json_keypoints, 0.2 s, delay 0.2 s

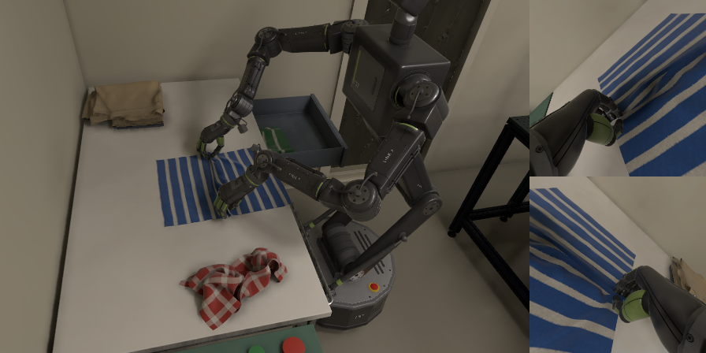R 557 -160 812, 2 0 -100, 100 0 2, 2, tips 17 47 117, 21 62 123, 4 66 123, -13 70 122, -27 72 109. L 550 113 812, 2 0 -100, -100 5 -2, 2, tips 17 -47 117, 21 -61 123, 4 -67 123, -13 -69 122, -28 -71 110. Base. Camera 749 996 1759, -25 -71 -66, -96 27 6
{"right": {"points": [554.7, -160.5, 932.4, 546.6, -160.4, 812.2, 568.3, -160.4, 812.7], "thumb": [17.0, 47.4, 116.9], "index": [20.8, 61.9, 122.8], "middle": [3.9, 66.5, 123.0], "ring": [-12.7, 69.8, 121.8], "little": [-27.5, 72.0, 109.4]}, "left": {"points": [547.0, 113.6, 932.4, 538.6, 114.0, 812.2, 560.7, 112.8, 812.7], "thumb": [16.9, -47.0, 117.4], "index": [20.7, -61.4, 122.8], "middle": [3.9, -66.9, 123.0], "ring": [-12.7, -69.3, 121.7], "little": [-27.8, -71.2, 109.6]}, "base": [0.0, 0.0, 0.000]}

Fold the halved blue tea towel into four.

{"right": {"points": [554.7, -160.5, 930.2, 545.4, -160.4, 809.9, 569.4, -160.4, 810.5], "thumb": [15.8, 40.8, 121.7], "index": [20.3, 61.0, 124.4], "middle": [3.8, 62.8, 124.1], "ring": [-12.7, 62.2, 121.8], "little": [-27.6, 63.2, 109.4]}, "left": {"points": [545.4, 113.8, 928.9, 534.7, 114.4, 808.6, 561.0, 113.0, 809.1], "thumb": [16.3, -39.7, 122.0], "index": [20.9, -61.7, 124.4], "middle": [3.9, -63.9, 123.9], "ring": [-12.7, -63.1, 121.7], "little": [-27.9, -64.6, 109.6]}, "base": [0.1, 0.1, 0.000]}
